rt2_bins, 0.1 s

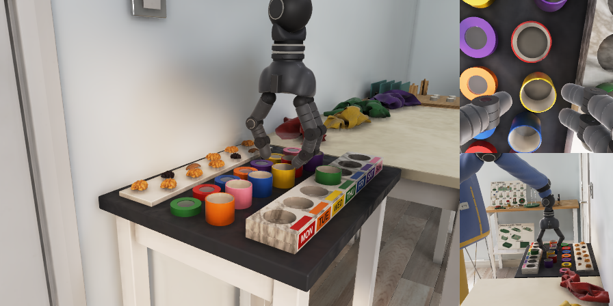R 665 57 68, 0 0 -100, -92 -39 0, 54, tips 0 -39 176, 15 37 178, -15 38 178. Camera 122 525 274, 81 -51 -28, -53 -85 1

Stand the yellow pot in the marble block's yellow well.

0 128 128 126 128 128 128 165 128 128 128 128 128 128 128 128 128
